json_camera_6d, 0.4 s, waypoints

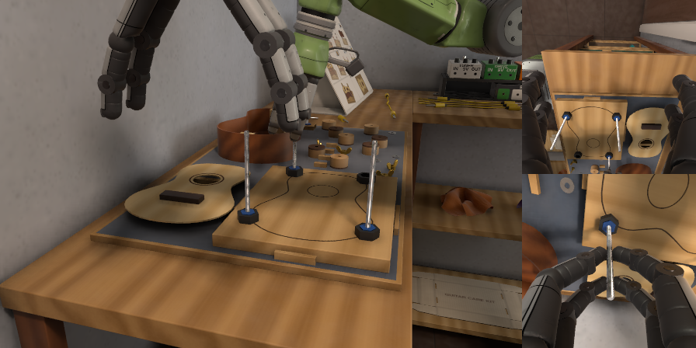R 39 -76 743, -26 90 35, -6 35 -94, 4, tips 18 -9 147, 18 11 147, -18 8 146, -18 -7 147. L -45 -56 365, 1 94 34, -96 -10 28, 126, tips 18 74 147, 18 -74 147, -18 -74 147, -18 74 147. Base. Camera 293, 0 -94 -34
{"right": {"position": [0.039, -0.076, 0.743], "rotation": [0.965, 0.261, 0.034, -0.061, 0.346, -0.936], "gripper": 0.004, "thumb": [0.018, -0.009, 0.147], "index": [0.018, 0.011, 0.147], "middle": [-0.018, 0.008, 0.146], "ring": [-0.018, -0.007, 0.147]}, "left": {"position": [-0.045, -0.056, 0.365], "rotation": [-0.295, 0.330, -0.897, -0.956, -0.096, 0.278], "gripper": 0.126, "thumb": [0.018, 0.074, 0.147], "index": [0.018, -0.074, 0.147], "middle": [-0.018, -0.074, 0.147], "ring": [-0.018, 0.074, 0.147]}, "base": [0.000, 0.000, 0.000]}

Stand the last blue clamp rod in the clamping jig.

{"right": {"position": [0.039, -0.136, 0.725], "rotation": [0.965, 0.262, 0.034, -0.061, 0.346, -0.936], "gripper": 0.018, "thumb": [0.018, -0.016, 0.147], "index": [0.018, 0.017, 0.147], "middle": [-0.018, 0.016, 0.146], "ring": [-0.018, -0.016, 0.147]}, "left": {"position": [-0.045, -0.056, 0.365], "rotation": [-0.295, 0.329, -0.897, -0.956, -0.096, 0.278], "gripper": 0.126, "thumb": [0.018, 0.074, 0.147], "index": [0.018, -0.074, 0.147], "middle": [-0.018, -0.074, 0.147], "ring": [-0.018, 0.074, 0.147]}, "base": [0.000, 0.000, 0.000]}
